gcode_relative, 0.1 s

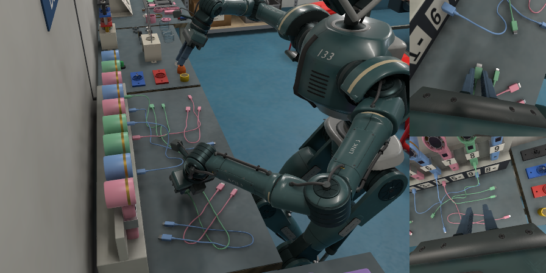R 435 -349 220, 52 0 -86, 0 -100 0, 23. L 503 101 35, 12 -50 -86, -97 -25 1, 16. Base. Camera 627 926 791, -17 -80 -57, -98 22 -1

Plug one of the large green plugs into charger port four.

T2 G91 G1 X4.8 Y5.3 Z1.4 A0.1 B0.1 C5.8 S0.0
